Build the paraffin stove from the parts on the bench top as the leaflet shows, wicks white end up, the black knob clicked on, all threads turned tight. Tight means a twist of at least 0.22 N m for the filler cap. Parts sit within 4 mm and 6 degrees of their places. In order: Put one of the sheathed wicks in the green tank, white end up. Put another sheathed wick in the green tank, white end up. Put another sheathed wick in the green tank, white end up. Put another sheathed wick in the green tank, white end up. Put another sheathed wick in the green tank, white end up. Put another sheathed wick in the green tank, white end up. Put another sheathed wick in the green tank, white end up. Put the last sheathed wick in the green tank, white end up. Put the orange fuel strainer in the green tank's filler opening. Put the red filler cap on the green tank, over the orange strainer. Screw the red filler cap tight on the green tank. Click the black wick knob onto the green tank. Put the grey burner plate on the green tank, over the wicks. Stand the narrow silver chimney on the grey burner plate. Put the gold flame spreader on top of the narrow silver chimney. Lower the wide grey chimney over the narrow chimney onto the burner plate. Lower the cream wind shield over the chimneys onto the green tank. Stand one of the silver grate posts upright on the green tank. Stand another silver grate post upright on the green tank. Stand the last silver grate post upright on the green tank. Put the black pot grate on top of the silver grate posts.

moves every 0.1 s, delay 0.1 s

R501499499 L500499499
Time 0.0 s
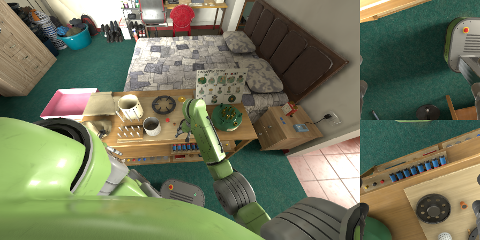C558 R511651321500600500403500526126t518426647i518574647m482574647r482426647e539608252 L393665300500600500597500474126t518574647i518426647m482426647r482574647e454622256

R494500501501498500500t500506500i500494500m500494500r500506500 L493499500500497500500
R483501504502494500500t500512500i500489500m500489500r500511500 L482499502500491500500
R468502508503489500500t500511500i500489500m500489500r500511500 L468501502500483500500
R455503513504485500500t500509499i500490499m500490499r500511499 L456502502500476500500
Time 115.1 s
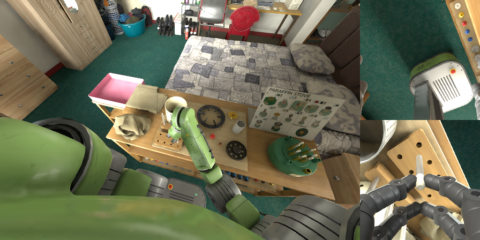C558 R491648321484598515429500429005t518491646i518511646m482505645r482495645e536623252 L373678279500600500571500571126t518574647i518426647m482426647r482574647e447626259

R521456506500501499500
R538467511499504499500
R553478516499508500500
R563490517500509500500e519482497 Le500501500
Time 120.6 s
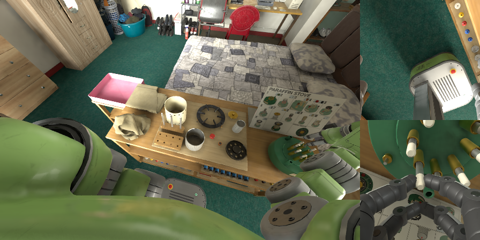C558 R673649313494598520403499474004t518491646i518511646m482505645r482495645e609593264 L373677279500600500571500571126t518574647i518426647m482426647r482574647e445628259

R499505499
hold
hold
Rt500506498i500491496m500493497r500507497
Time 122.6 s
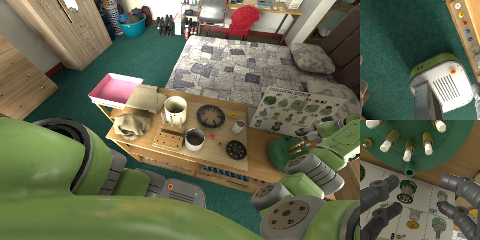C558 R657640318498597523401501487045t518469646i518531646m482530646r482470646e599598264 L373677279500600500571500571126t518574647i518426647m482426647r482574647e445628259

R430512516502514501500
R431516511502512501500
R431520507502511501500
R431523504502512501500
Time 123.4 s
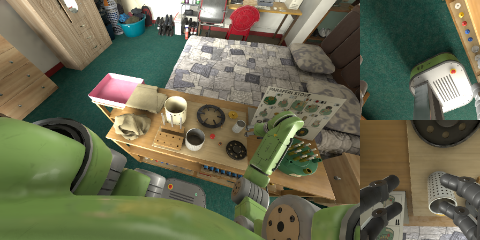C558 R600656326510595528404502527046t518469646i518531646m482531646r482469646e559625249 L373677280500600500571500571126t518574647i518426647m482426647r482574647e446628259

R435528496503513501500
R440527496502512501500
R448524496502510501500
R460519497502507501500
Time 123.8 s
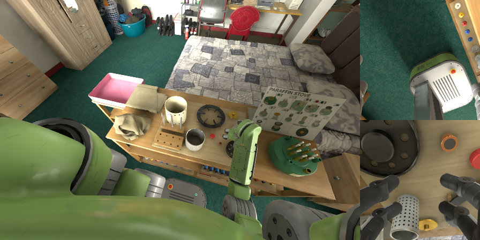C558 R577666325515594529410501543046t518469646i518531646m482531646r482469646e549632236 L373677280500600500571500571126t518574647i518426647m482426647r482574647e446628259

R473513498501505501500
R487507499
R496502499
hold
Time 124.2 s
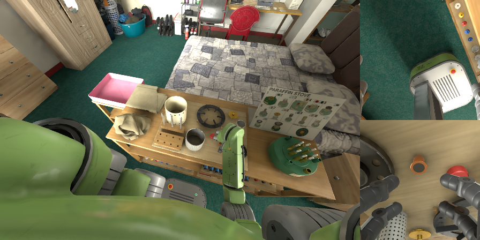C558 R564672324517594529414500550046t518469646i518531646m482531646r482469646e548633232 L373677280500600500571500571126t518574647i518426647m482426647r482574647e446628259

hold
R501500499501500500500
hold
R501503501t500504500i500496500m500496500r500504500
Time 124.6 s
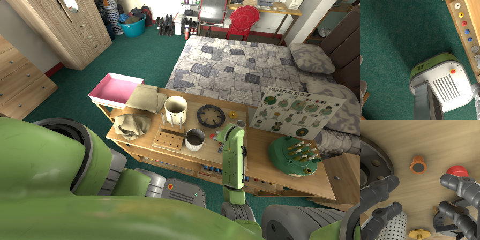C558 R564672324517594530413500550046t518469646i518531646m482531646r482469646e548633231 L373677280500600500571500571126t518574647i518426647m482426647r482574647e446628259

R503510504t500505500
R504517505i500495500m500496500r500504500
R504521504t500505500i500495500m500496500r500504500
R503520502t500505500i500496500m500496500r500504500
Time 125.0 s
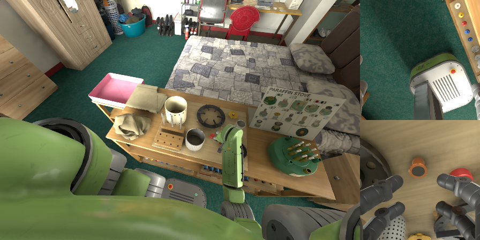C558 R565677326517594530413500550037t518474646i518527646m482527646r482473646e548634232 L373677280500600500571500571126t518574647i518426647m482426647r482574647e446628259

R502517500i500496500m500496500r500504500
R501513499t500505500i500496500m500496500r500504500
Rt500504500i500496500m500496500r500504500
Rt500504500i500496500m500496500r500504500
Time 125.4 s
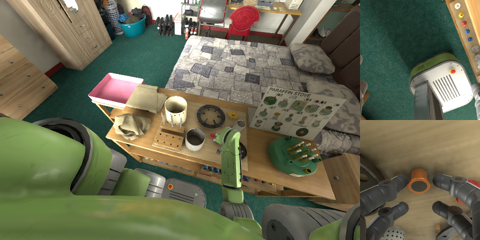C558 R566684326517594530413500550026t518480646i518522646m482522646r482478646e548636232 L373677280500600500571500571126t518574647i518426647m482426647r482574647e446628259

Rt500504500i500496500m500496500r500504500
Rt500504500i500496500m500496500r500504500
Rt500504500i500496500m500496500r500504500
Rt500504500i500496500m500496500r500504500
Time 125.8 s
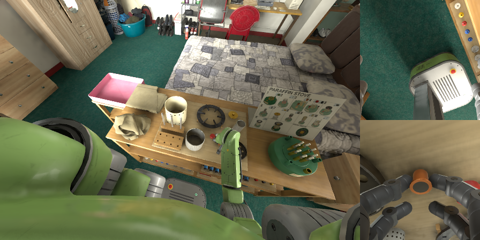C558 R566684326517594530413500550016t518485646i518517646m482518646r482483646e548636232 L373677280500600500571500571126t518574647i518426647m482426647r482574647e446628259

Rt500499500i500501500m500496500r500504500
Rt500499500i500501500m500496500r500504500
Rm500496501r500504501
Rm500496500r500504500
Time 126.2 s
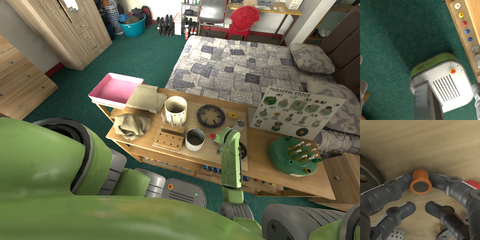C558 R566684326517594530413500550017t518485647i518518647m482513646r482487646e548636232 L373677280500600500571500571126t518574647i518426647m482426647r482574647e446628259

Rm500495500r500505500
Rm500495500r500506500
Rm500495500
Rt500501499i500498499m500499499r500501499
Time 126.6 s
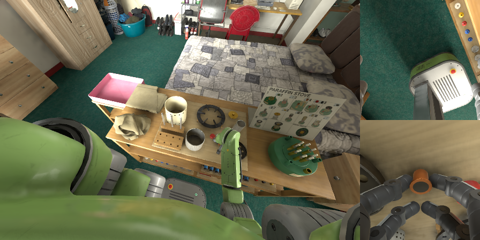C558 R566684326517594530413500550017t518485647i518518647m482509647r482492647e548636232 L373677280500600500571500571126t518574647i518426647m482426647r482574647e446628259

R501500499t500506498i500491497m500493496r500507496
R502501499t500504500i500496500m500497500r500503500
Rt500501500i500498500m500498500r500503500
Rt500505498i500492497m500492496r500509496
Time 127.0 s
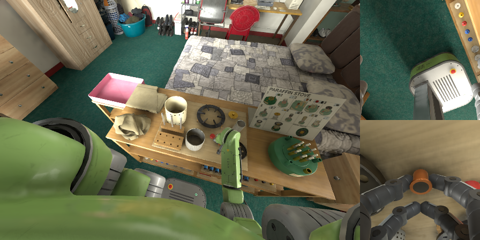C558 R566684326517594530413500550014t518486646i518516646m482507646r482494646e548636231 L373677280500600500571500571126t518574647i518426647m482426647r482574647e446628259

Rt500509496i500485494m500485492r500515492
R500500500t500510495i500484493m500484491r500516491
Rt500511496i500484494r500516492
Rm500484492
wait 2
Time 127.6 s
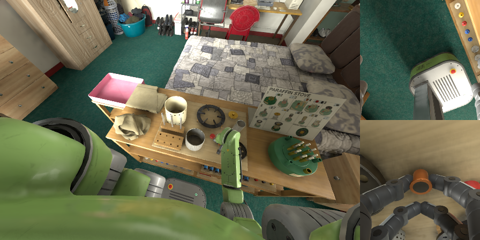C558 R566684326517594530413500550012t518487646i518515646m482506646r482495646e548636232 L373677280500600500571500571126t518574647i518426647m482426647r482574647e446628259

R503489498
R508478496
R523476490500497500500
R540480482500494500500
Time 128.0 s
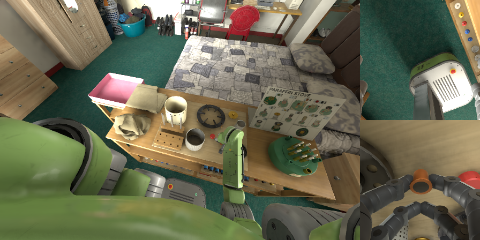C558 R568678325517594530413500549012t518488646i518515646m482506646r482495646e548635231 L373677279500600500571500571126t518574647i518426647m482426647r482574647e446628259

R553485477500492500500
R559488474499491500500
R561488474499491499500
R561487474500492499500
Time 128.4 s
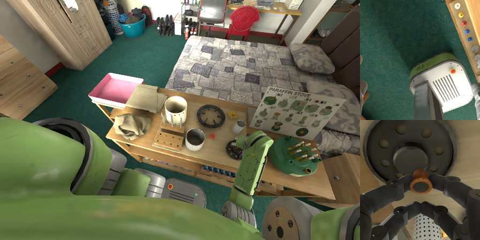C558 R591672316512594532408499538012t518488646i518515646m482506646r482495646e547633230 L373677280500600500571500571126t518574647i518426647m482426647r482574647e446628259

R560483474500492499500
R560480474499492499500
R559478475499492499500
R558475475499492499500
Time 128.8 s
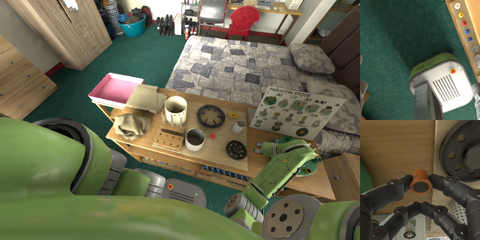C558 R616664305509594534404499527012t518487646i518515646m482506646r482495646e553631236 L373677280500600500571500571126t518574647i518426647m482426647r482574647e446628259

R557472476499492499500
R555470476499493500500
R554467476499493500500
R553466477500492499500
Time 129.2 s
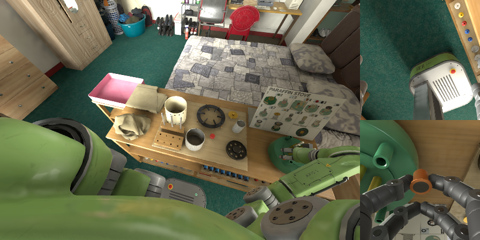C558 R640652295504594534401499515012t518487646i518515646m482506646r482495646e570624243 L373677280500600500571500571126t518574647i518426647m482426647r482574647e446628259

R552468477500492499500
R551474477499492499500
R545491480499494499500e536473498 Le500501500
R535512484500495499500
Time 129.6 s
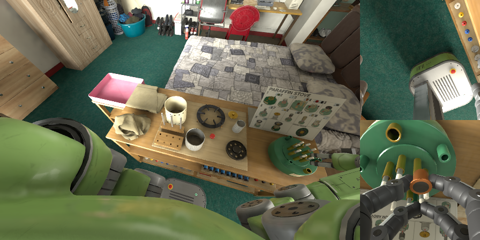C558 R662641285500594534400499503012t518487646i518515646m482506646r482495646e590611244 L373677280500600500571500571126t518574647i518426647m482426647r482574647e445628259

R520530491
R508537496
R501533499
R499523500
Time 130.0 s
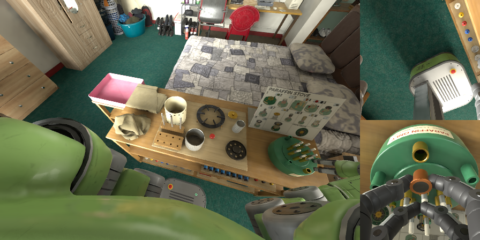C558 R669653282499594535400499499012t518487646i518515646m482506646r482495646e597610243 L373677280500600500571500571126t518574647i518426647m482426647r482574647e445629259

R498512500
hold
hold
hold
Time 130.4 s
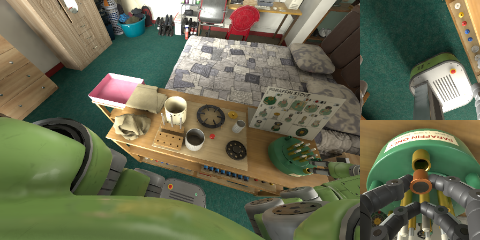C558 R670658282500594534400500500012t518487646i518515646m482506646r482495646e596613243 L373677280500600500571500571126t518574647i518426647m482426647r482574647e445629259

hold
hold
R498499500
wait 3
R499505499
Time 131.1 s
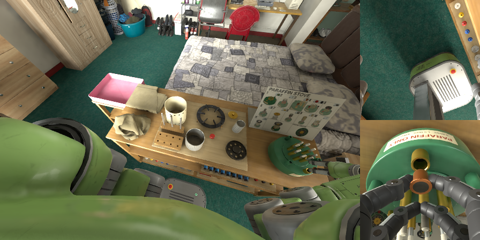C558 R669658282500594534400500500012t518487646i518515646m482506646r482495646e595613243 L373677280500600500571500571126t518574647i518426647m482426647r482574647e445629259

R499511499
R499513499
R499511499
R499506499
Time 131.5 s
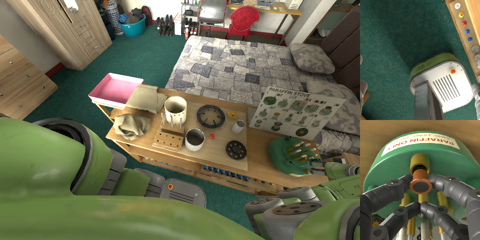C558 R669662282500594535400500500012t518487646i518515646m482506646r482495646e595615243 L373677280500600500571500571126t518574647i518426647m482426647r482574647e445629259

R499501500
hold
hold
Rt500508497i500488496m500488495r500512495
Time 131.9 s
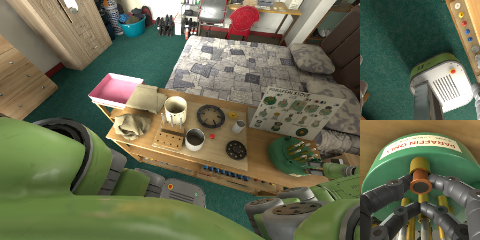C558 R669663282500594534400500500012t518487646i518515646m482506646r482495646e595615243 L373677280500600500571500571126t518574647i518426647m482426647r482574647e445629259

Rt500503499i500496499m500496499r500504499
Rt500499500i500501500m500501500r500499500
Rt500499500i500501500
Rt500498499i500502499m500502499r500498499
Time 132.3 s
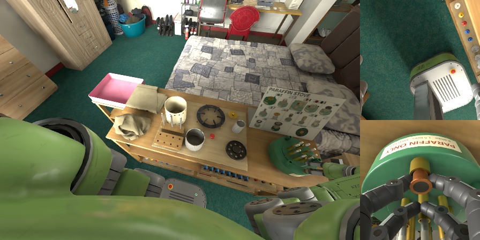C558 R669663282500594534400500500014t518487647i518516647m482507646r482494647e595615243 L373677280500600500571500571126t518574647i518426647m482426647r482574647e445629259

R500500499t500497500i500502500
Rt500494500i500505500m500507500r500493500
Rt500487501i500511501m500515501r500484501
Rt500488500i500509500m500515501r500484501
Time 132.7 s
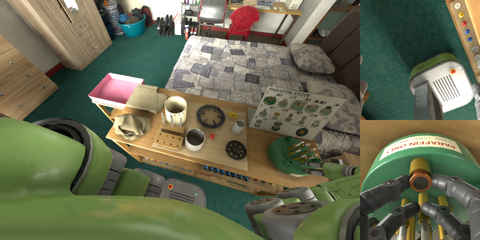C558 R669664282500594534400500500020t518483646i518519646m482510646r482491646e595615243 L373677280500600500571500571126t518574647i518426647m482426647r482574647e445629259

Rt500495500i500505500
Rt500501500i500499500
Rm500502500
hold
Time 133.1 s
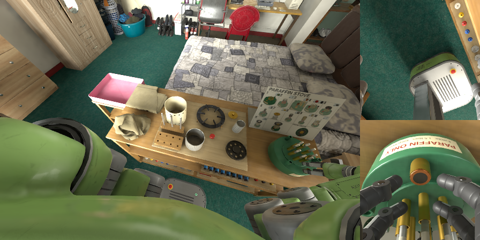C558 R669664282500594534400500500037t518474647i518527647m482524647r482476647e595615243 L373677280500600500571500571126t518574647i518426647m482426647r482574647e445629259

R499500500
R499501500
R499502499
R499503499
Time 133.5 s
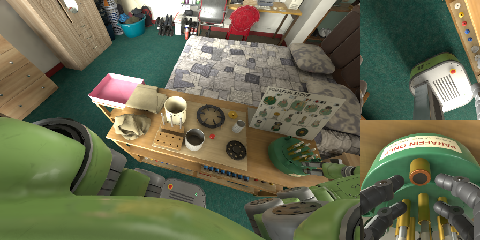C558 R669664282500594535400500500034t518475647i518525647m482525647r482475647e595615243 L373677280500600500571500571126t518574647i518426647m482426647r482574647e445629259

R499503499
R499502500
R500501500
hold
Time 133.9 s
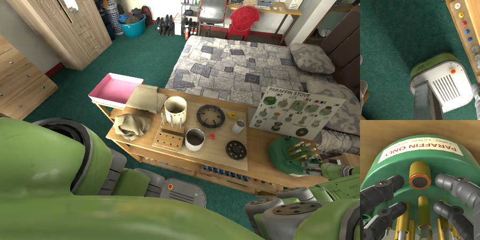C558 R669665282500594534400500500034t518475647i518525647m482525647r482475647e595616243 L373677280500600500571500571126t518574647i518426647m482426647r482574647e445629259

hold
hold
R499486499t500495500i500505500m500506500r500494500
R498472499t500494500i500506500m500507500r500493500
R496460500
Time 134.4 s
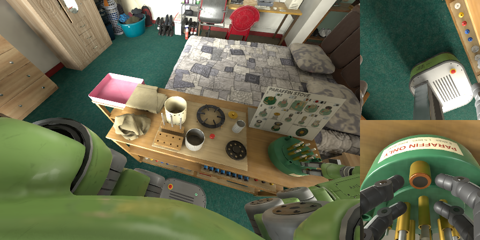C558 R669664282500594535400500500036t518474647i518526647m482526647r482474647e595615243 L373677280500600500571500571126t518574647i518426647m482426647r482574647e445629259

R490455503499499500500
R476459510497492499500
R461470517495486499500
R448489523494483499500
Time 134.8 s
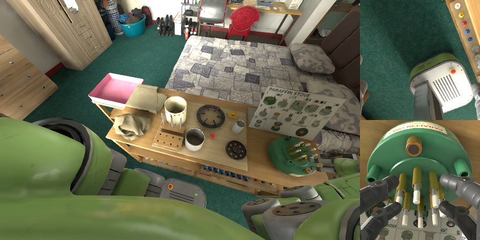C558 R664647284500594533400502496046t518469647i518531647m482531647r482469647e593610244 L373677280500600500571500571126t518574647i518426647m482426647r482574647e445629259

R440505528494484499500
R437514530495486499500
R438515531496488499500
R439516532496490500500
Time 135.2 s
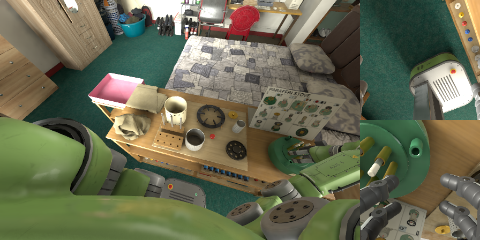C558 R641646295497597525404504474046t518469647i518531647m482531647r482468647e579613247 L373677279500600500571500571126t518574647i518426647m482426647r482574647e446629259

R439517532497491500500
R439518532497491500500
R439518531497492500500
R438519530498493500500
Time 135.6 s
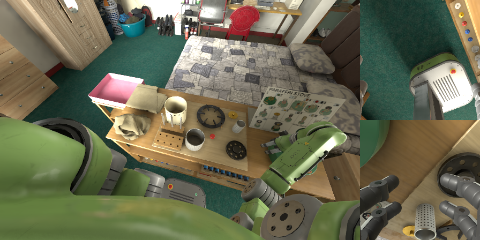C558 R615653308496598519408504461046t518469647i518531647m482531647r482468647e565619248 L373677280500600500571500571126t518574647i518426647m482426647r482574647e446629259

R438520530498492500500
R438521529497491500500e484507503
R439521528497490499500e486506507
R439522527497488499500e488505510
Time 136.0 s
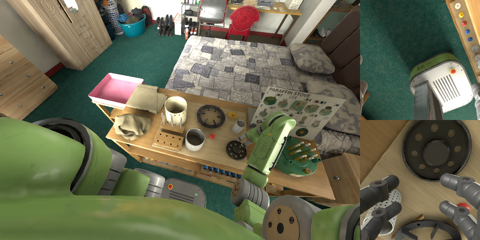C558 R589661321495599514413503450046t518469647i518531647m482531647r482468647e557623249 L373677280500600500571500571126t518574647i518426647m482426647r482574647e446629259

R439522526496487499500
R444521523496487499500
R452519519497489499500
R464514514498492500500
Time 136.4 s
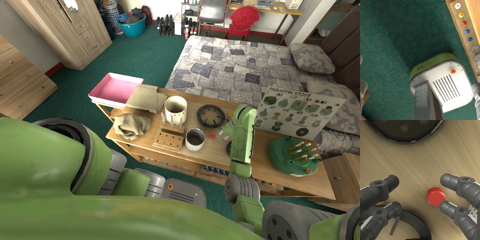C558 R565670332497600506424501436046t518469647i518531647m482531647r482468647e552624254 L373677279500600500571500571126t518574647i518426647m482426647r482574647e446629259

R476509509499495500500
R488504504
hold
hold
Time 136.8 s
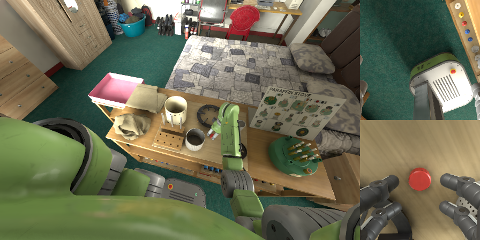C558 R554674336497600503429500430046t518469647i518531647m482531647r482468647e550624259 L373677279500600500571500571126t518574647i518426647m482426647r482574647e446629259

hold
hold
hold
R501500499
R502500498
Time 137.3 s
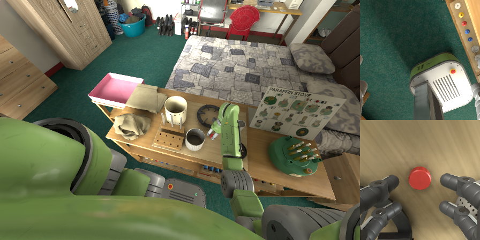C558 R553674337497600504429500430046t518469647i518531647m482531647r482468647e550624259 L373677279500600500571500571126t518574647i518426647m482426647r482574647e446629259

hold
hold
hold
R500508499t500506500i500494500m500494500r500506500
R499516500t500511500i500489500m500489500r500512500
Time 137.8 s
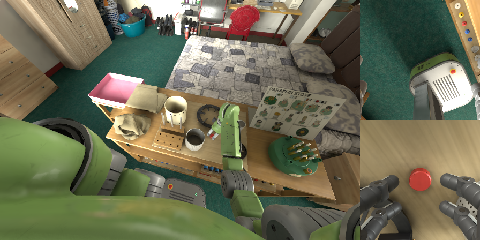C558 R554675337497600504429500430046t518469647i518531647m482531647r482468647e550624258 L373677279500600500571500571126t518574647i518426647m482426647r482574647e446629259

R499519499t500512500i500488500m500488500r500513500
R500519499t500512500i500488500m500488500r500513500
R500516499t500508500i500491500m500491500
R501513499t500504499i500493498m500494498r500507498
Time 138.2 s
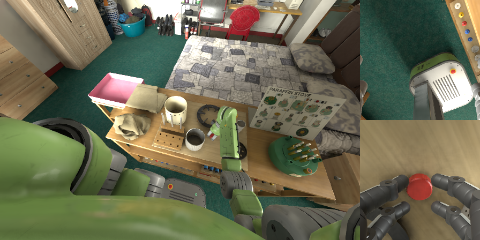C558 R553681337497600503429500430024t518480647i518521647m482521647r482480647e550627258 L373677279500600500571500571126t518574647i518426647m482426647r482574647e446629259

Rt500507497i500489496m500489496r500512495
Rt500509496i500487494m500487494r500514494
Ri500489496m500488496r500512496
R500501499t500505499i500494498m500493498r500507498
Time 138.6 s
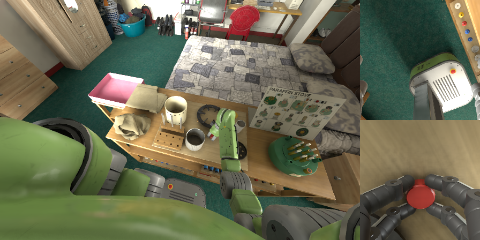C558 R553685337497600504429500430010t518487646i518513646m482514645r482487646e550628258 L373677279500600500571500571126t518574647i518426647m482426647r482574647e446629259

hold
Rt500504498i500493497r500508497
Rt500505498i500491497m500491497r500509497
Rt500506497i500489496m500489496r500511495
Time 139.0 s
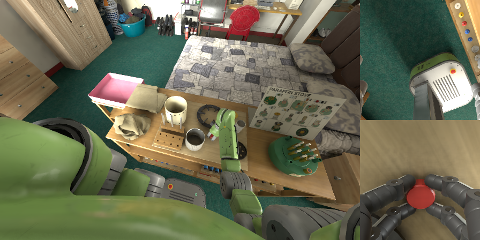C558 R553685337497600504429501430009t519488646i518513646m482514646r482487646e550628258 L373677280500600500571500571126t518574647i518426647m482426647r482574647e446629259

Rt500507497m500489496r500512495
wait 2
R509495493
R519489486
R531483479t499505498i500491497m500491497r500510496
